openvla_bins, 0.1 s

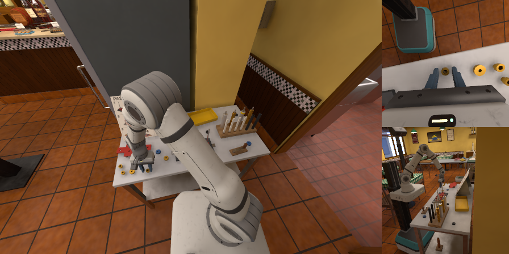R -245 239 713, 2 80 60, -100 7 -6, 33. Base. Camera 721, 0 -66 -75

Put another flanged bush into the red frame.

128 129 129 128 128 128 76 128 128 128
